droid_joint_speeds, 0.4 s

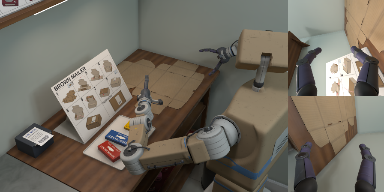R joints 25 68 0 101 -63 -10 99, 515 -460 102, 77 24 -59, 64 -17 75, 126, tips 0 -74 146, 0 74 147. L joints 63 35 -74 100 1 -12 58, 563 26 156, 65 -76 -5, 7 12 -99, 80, tips 0 49 146, 0 -48 147. Torso joints 427. Base. Camera -327 1030 1058, 54 -61 -58, -75 -67 0

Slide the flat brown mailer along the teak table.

[0.59, -0.65, -0.33, -0.60, 0.06, -0.35, 0.61, 0.00, 0.000, 0.000, 0.000, 0.000, 0.000, 0.000, -0.02, -0.55, 0.31, -0.40, -0.56, -0.52, 1.49, 0.36, 0.000, 0.000, 0.000, 0.000, 0.000, 0.000, 0.002, 0.000, 0.000, 0.000]
